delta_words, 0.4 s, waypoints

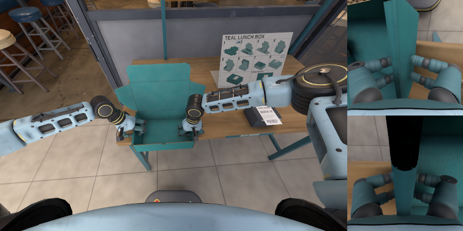R 83 576 300, 0 100 1, -100 1 -10, 3, tips 19 -10 106, 19 9 106, -19 8 106, -19 -11 106. L -166 547 288, 38 92 1, -92 38 -5, 14, tips 18 15 106, 19 -16 108, -19 -16 108, -19 15 106. Base. Head 0 54. Camera 1355, 0 81 58, 100 0 0

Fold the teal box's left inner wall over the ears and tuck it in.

R right 2 down 9 tipaway 0 close 3t500511491i500485484m500486485r500517485 L left 3 down 5 away 1 tipleft 7 close 14t500491494i500518483m500518484r500484490 B500500500
